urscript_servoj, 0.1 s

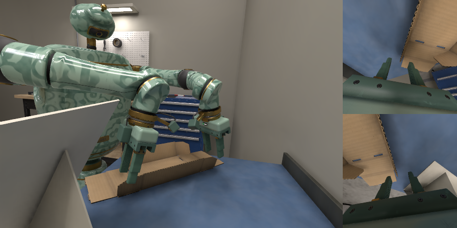R joints 102 19 -101 79 130 -116 25, 531 -135 936, -8 -24 -97, 96 -28 -1, 45. L joints 98 14 -96 63 117 -113 -20, 612 149 936, 7 26 -96, -96 28 1, 45. Torso joints 296. Base. Camera 860 -365 1160, -64 74 -19, 75 66 4
servoj([1.7762, 0.3288, -1.7677, 1.3870, 2.2773, -2.0328, 0.4398]) # right
rq_move(151) # right
servoj([1.7119, 0.2487, -1.6807, 1.0945, 2.0341, -1.9735, -0.3527]) # left
rq_move(151) # left
set_torso([0.296])
set_base([0.000, 0.000, 0.0000])

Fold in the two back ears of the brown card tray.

servoj([1.7320, 0.3297, -1.7741, 1.3972, 2.2239, -1.9932, 0.4473]) # right
servoj([1.6712, 0.2563, -1.6792, 1.1118, 1.9761, -1.9260, -0.3728]) # left
set_base([0.000, 0.000, -0.0003])
